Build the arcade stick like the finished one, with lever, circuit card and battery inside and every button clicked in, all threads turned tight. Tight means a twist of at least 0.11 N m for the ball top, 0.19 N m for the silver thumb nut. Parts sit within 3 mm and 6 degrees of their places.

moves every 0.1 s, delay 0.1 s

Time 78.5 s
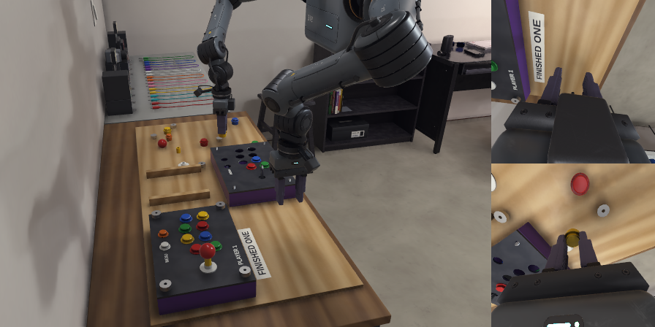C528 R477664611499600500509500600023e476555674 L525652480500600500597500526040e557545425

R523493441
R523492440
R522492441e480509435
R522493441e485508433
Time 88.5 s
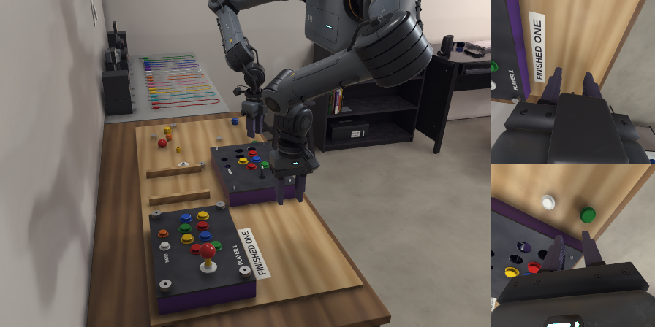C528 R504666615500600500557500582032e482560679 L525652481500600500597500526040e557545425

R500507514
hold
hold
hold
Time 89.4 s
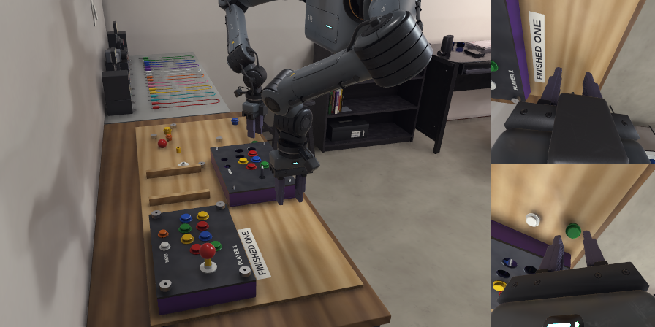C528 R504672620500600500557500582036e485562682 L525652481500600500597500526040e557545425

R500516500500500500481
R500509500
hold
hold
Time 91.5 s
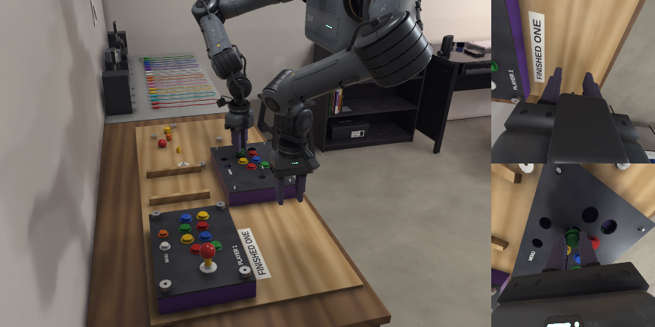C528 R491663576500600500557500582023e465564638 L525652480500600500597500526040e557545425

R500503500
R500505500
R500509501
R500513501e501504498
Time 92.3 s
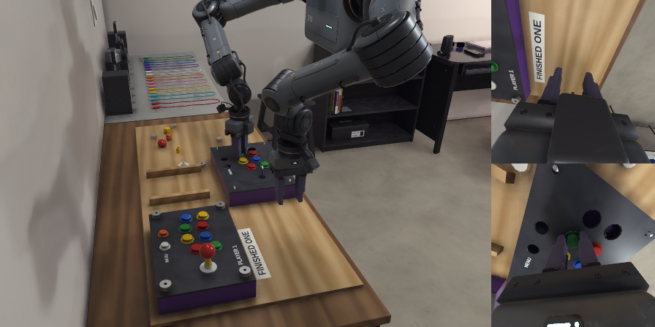C528 R492668576500600500557500582024e466567637 L525652481500600500597500526040e557545425

hold
hold
R500505500
R500501500500500500510
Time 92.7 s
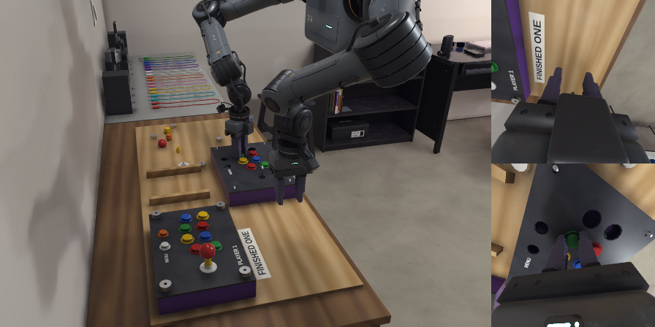C528 R492668576500600500557500582024e466567637 L525652481500600500597500526040e557546425

R500500500500500500508
hold
hold
hold
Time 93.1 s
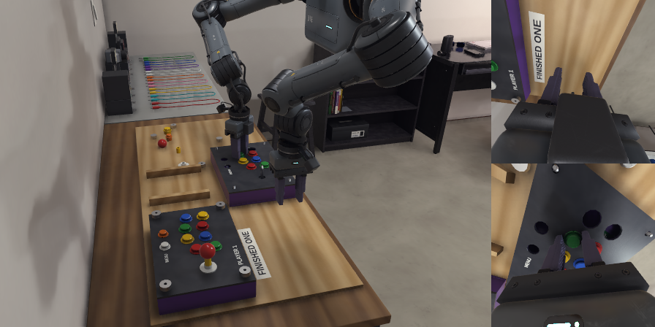C528 R491668576500600500557500582032e466567637 L525652480500600500597500526040e557546425

hold
R499498501
R494488506
R487479513
R474484526
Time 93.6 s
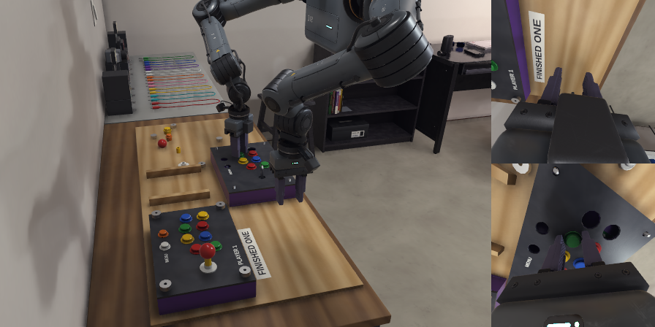C528 R489663579500600500557500582032e465563641 L525652480500600500597500526040e557545425

R463495539
R458501545e510482547
R457503545500500500505
R456504544
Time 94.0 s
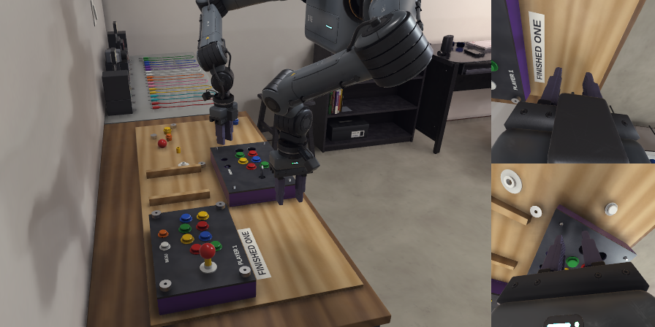C528 R473662595500600500557500582032e469555661 L525652481500600500597500526040e557545425

R457505544
R457505544
R457505545e510490520
R457505545
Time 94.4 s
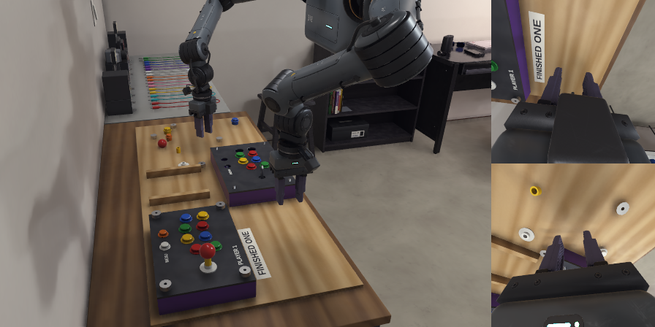C528 R454664615501600500557500582037e474552672 L525652480500600500597500526040e557545425

R457505544
R458506544
R457506544
R457505544
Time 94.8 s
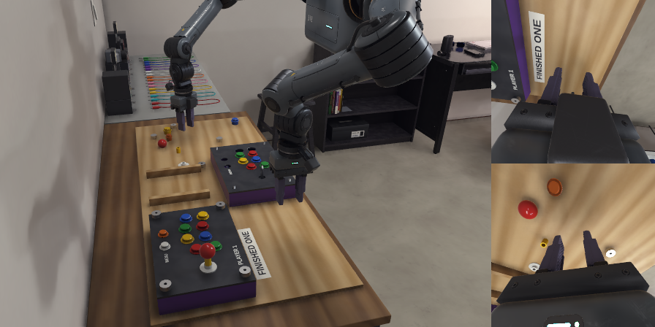C528 R435667635501600500557500582037e476551675 L525652480500600500597500526040e557545425

R459505542
R467504534
R476502524e492502488
R487501513
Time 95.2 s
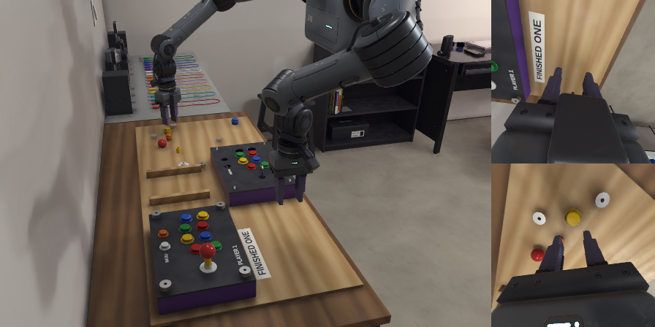C528 R419669651501600500557500582037e473553670 L525652481500600500597500526040e557545425

hold
hold
hold
R500510500
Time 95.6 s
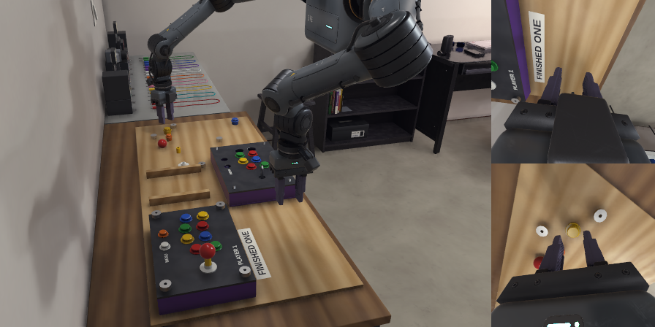C528 R417669653500600500557500582037e473553669 L525652480500600500597500526040e557545425

R500520500
R501521500
R500516500500500500481
R500509500
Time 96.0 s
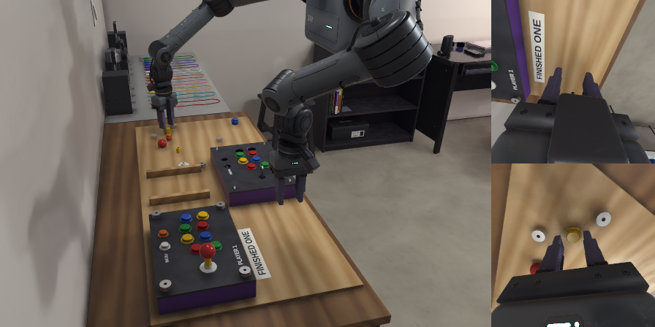C528 R417676653500600500557500582037e472558665 L525652480500600500597500526040e557545425

hold
hold
hold
hold
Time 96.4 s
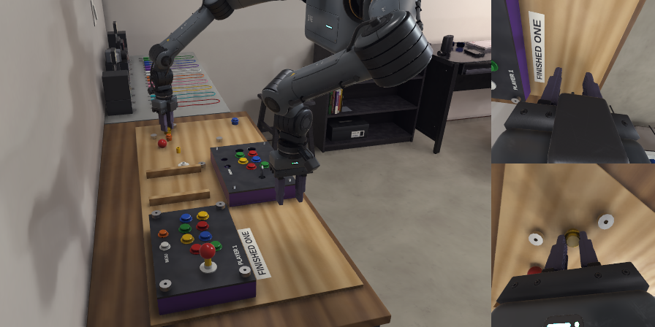C528 R417678653501600500557500582024e472559665 L525652480500600500597500526040e557545425

R501498499
R507487495500500501493
R516477488
R531478478
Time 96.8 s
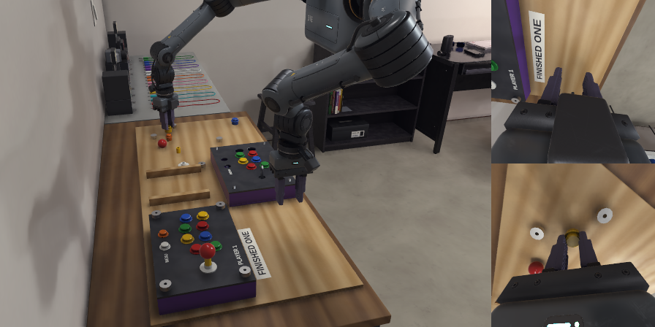C528 R422671649499600500557500582023e474554671 L525652481500600500597500526040e557545425

R544485467500500499500
R550490463
R550492462e506495509
R550494462e503496505
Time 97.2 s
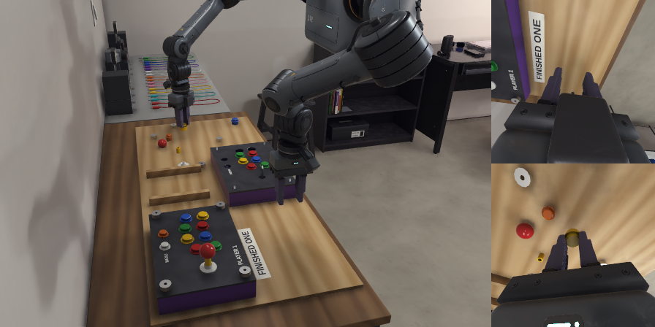C528 R441667635500600501557500582023e479551679 L525652481500600500597500526040e557545425

R550494462
R550494463
R550494462
R549494462
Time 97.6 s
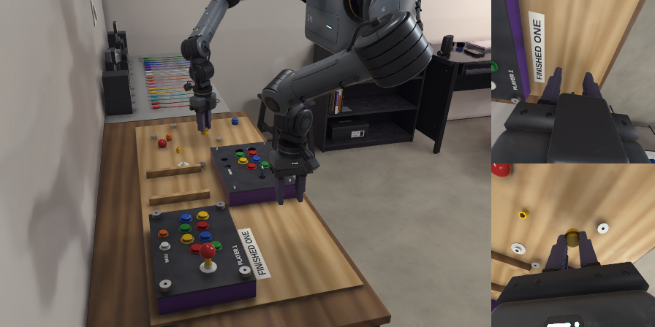C528 R463664619500600501557500582023e478552677 L525652481500600500597500526040e557546425

R550495462e487508479
R550495463e485510474
R549494463e484513467
R549494463e483515460
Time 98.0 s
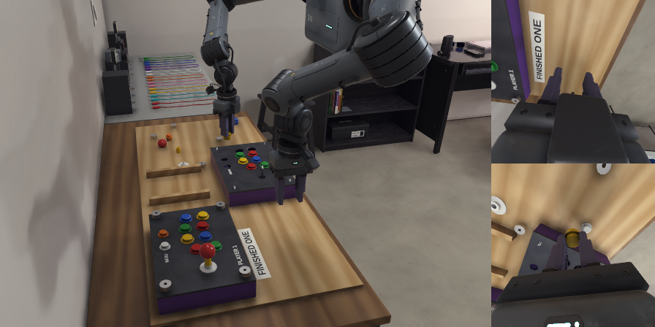C528 R485661602500600500557500582023e472557666 L525652481500600500597500526040e557545425

R546495465e484516455
R534503475
R520510485
R509508494
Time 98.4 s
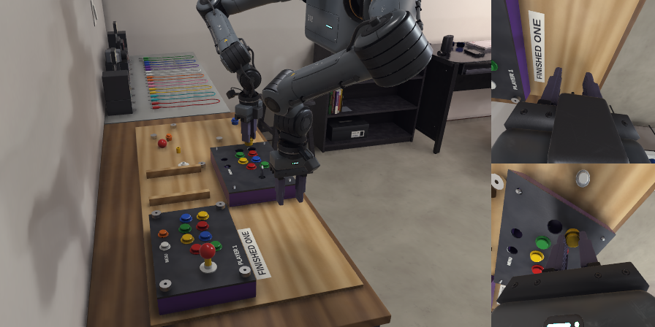C528 R501662591500600500557500582023e468564650 L525652480500600500597500526040e557545425

hold
R500500500
hold
hold
R500502500
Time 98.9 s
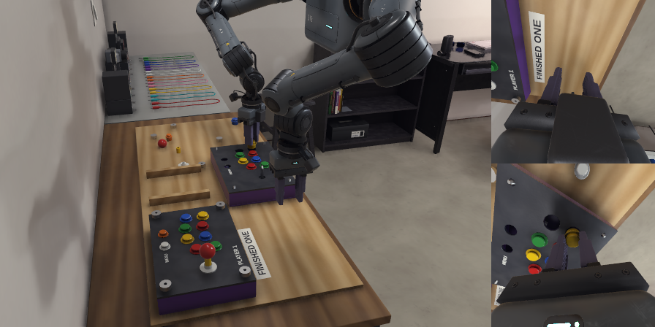C528 R501663590500600500557500582023e468565649 L525652480500600500597500526040e557545425

R500506500
R500510500
R500512500
R500514500
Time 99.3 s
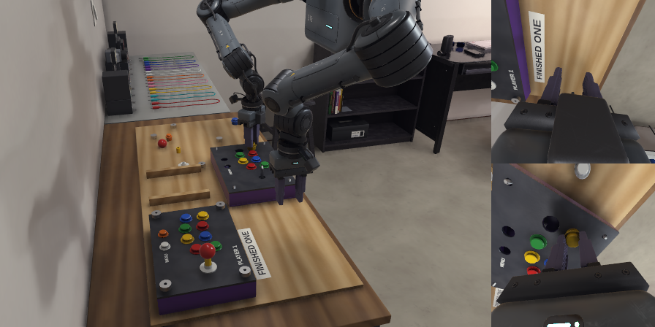C528 R501666590500600500557500582023e468567649 L525652480500600500597500526040e557545425

R500515500
R500512500
hold
hold
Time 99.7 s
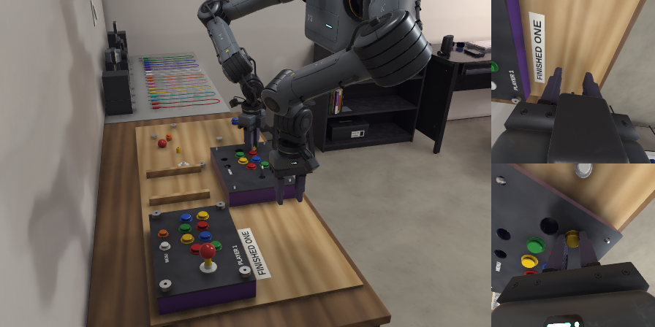C528 R501668590500600500557500582023e469568649 L525652481500600500597500526040e557545425

hold
R500506500
R500501500500500500510
R500500500500500500509
hold
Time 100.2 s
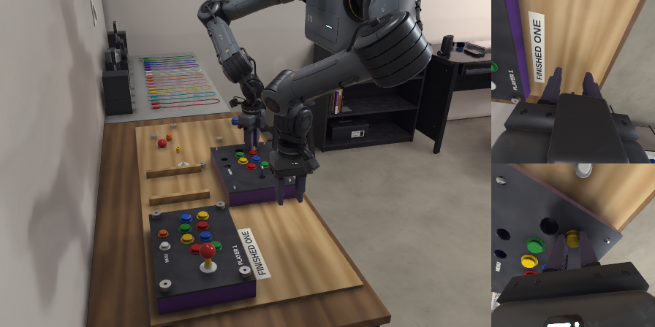C528 R501668590500600500557500582023e469568649 L525652480500600500597500526040e557546425

hold
hold
hold
R499498501
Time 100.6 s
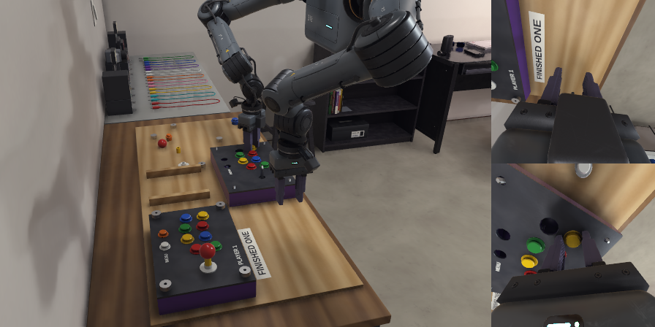C528 R501668590500600500557500582032e469568649 L525652480500600500597500526040e557545425

R499486504
R498476511
R494483531e506480536
R490496551e520481559
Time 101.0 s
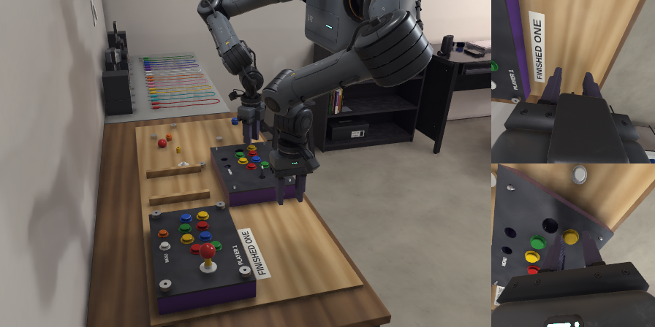C528 R500661597500600500557500582032e470562657 L525652480500600500597500526040e557545425

R489503560e532482569
R489506560500500500504e540481567
R488506559e545480560
R488506559e549481553
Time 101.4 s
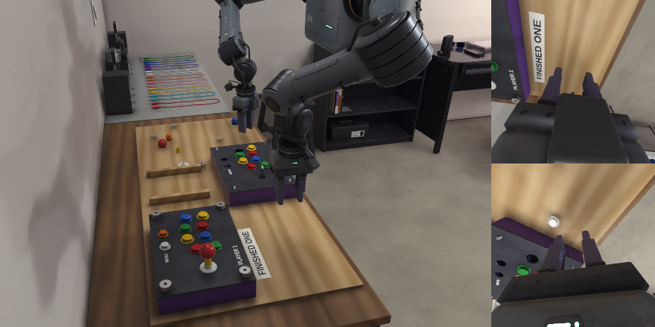C528 R495663623500600500557500582032e486554686 L525652480500600500597500526040e557545425

R488507560e550482544
R489507561
R488506560
R488506559
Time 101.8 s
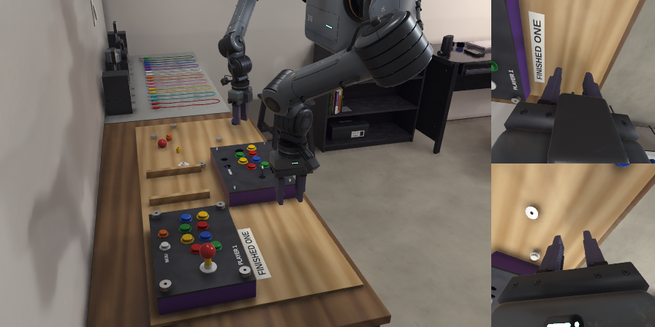C528 R490666650500600500557499582036e508546703 L525652481500600500597500526040e557545425

R488507559
R489506558
R491505547
R493503533
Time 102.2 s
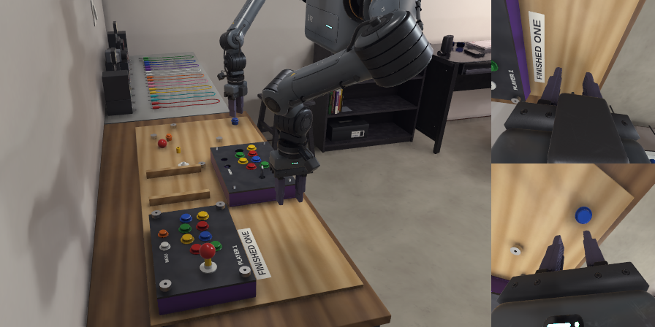C528 R485669674500600500557500582036e520542708 L525652481500600500597500526040e557545425

R496502516
R499501505
hold
hold
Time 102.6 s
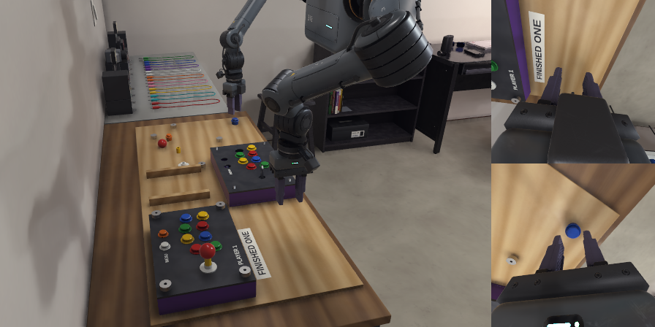C528 R484669679500600500557500582036e521542708 L525652480500600500597500526040e557545425

R500510500
R500519500
R501520499
R501516499500500500481
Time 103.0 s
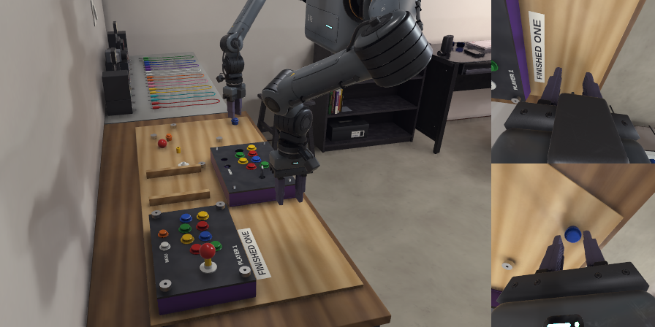C528 R484676679500600500557499582036e517544707 L525652480500600500597500526040e557545425

R501509500
hold
hold
hold
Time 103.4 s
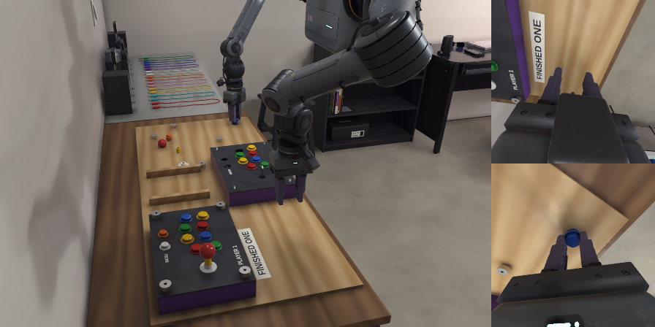C528 R484678678500600500557500582024e515545706 L525652481500600500597500526040e557545425

hold
R499498499
R500489489500500500493
R502481477
R503482459
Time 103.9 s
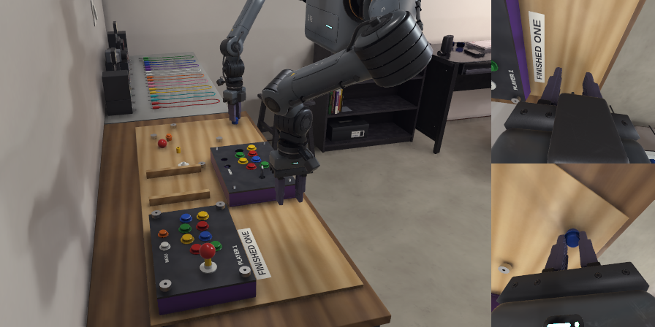C528 R484674675500600500557500582024e516544707 L525652481500600500597500526040e557545425

R503487445
R504490438
R505491439
R505491439e459514475
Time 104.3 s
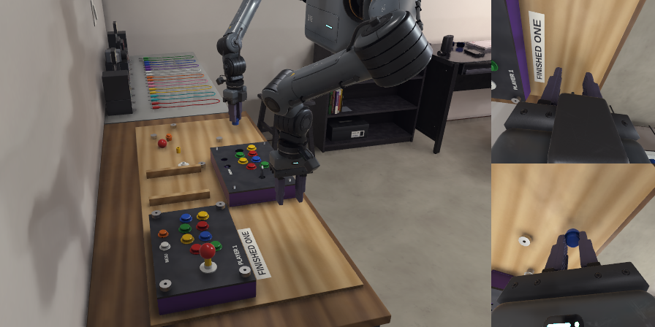C528 R486668651500600501557500582024e505549701 L525652480500600500597500526040e557545425

R504491438e454513469
R504491439e453514462
R505491439e455517455
R504491439e457516448
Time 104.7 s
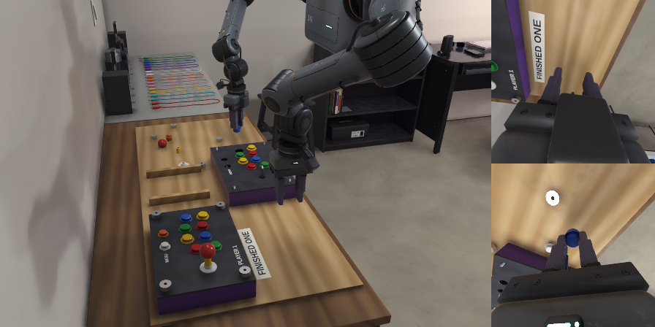C528 R488664624500600500557500582024e485555684 L525652480500600500597500526040e557546425

R504491439e460514442
R504491440e465511440
R505493443e473511441
R504502458e484511455
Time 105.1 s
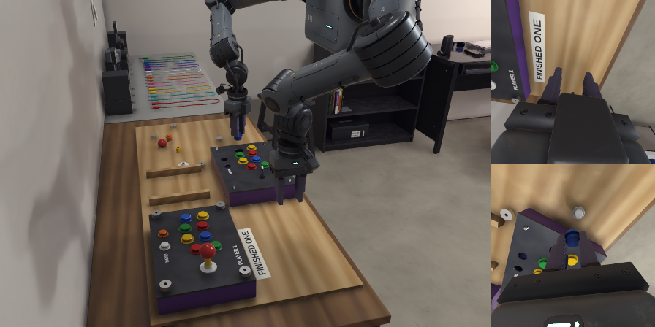C528 R490660597500600500557500582024e469561658 L525652480500600500597500526040e557545425

R502510475e493510473
R501508490
hold
hold
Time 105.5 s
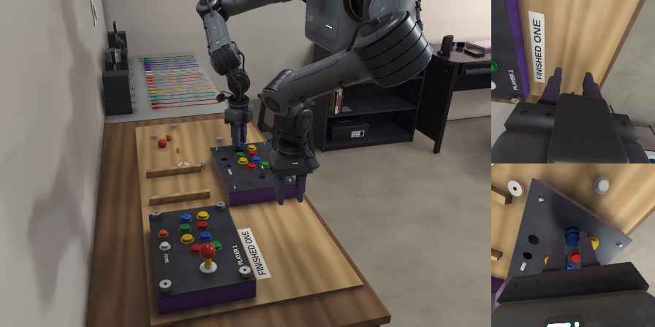C528 R491663587500600500557499582024e468564650 L525652480500600500597500526040e557545425

hold
R500502500
R500505500
R500510501
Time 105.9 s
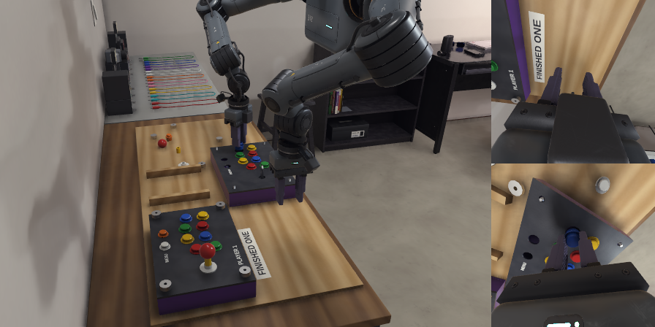C528 R491663587500600500557500582024e468564650 L525652480500600500597500526040e557545425

R500513501
R500515500
R500515500
R500512500
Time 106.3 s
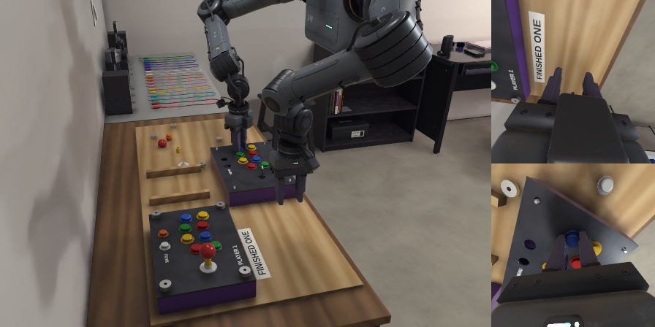C528 R491668587500600500557500582024e469567650 L525652481500600500597500526040e557545425

hold
hold
hold
R500505500
R500501500500500501510
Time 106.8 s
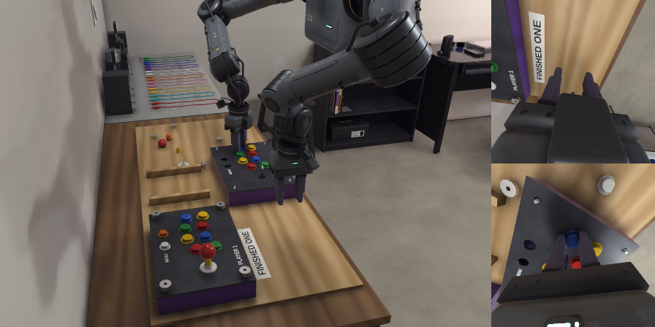C528 R491668587500600500557500582024e469567650 L525652481500600500597500526040e557546425

R500500500500500500508
R500500500500500500500
hold
R500500500
